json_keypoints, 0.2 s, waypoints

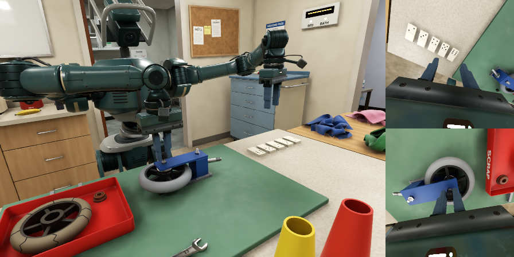R 461 -33 113, 0 0 -100, 0 -100 0, 16. L 458 386 195, 1 0 -100, 27 -96 0, 53. Base. Camera 970 -215 360, -83 46 -31, 49 87 -5
{"right": {"points": [460.9, -33.3, 232.7, 460.9, -15.5, 112.7, 460.8, -51.4, 112.8]}, "left": {"points": [457.3, 385.4, 314.6, 468.2, 350.8, 194.6, 448.6, 420.6, 194.6]}, "base": [0.0, 0.0, 0.000]}

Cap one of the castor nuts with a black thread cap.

{"right": {"points": [461.2, -32.9, 226.6, 460.7, -10.6, 106.4, 460.6, -56.5, 106.7]}, "left": {"points": [457.4, 385.7, 314.8, 467.8, 350.6, 194.9, 448.6, 420.6, 194.7]}, "base": [0.1, 0.5, 0.000]}
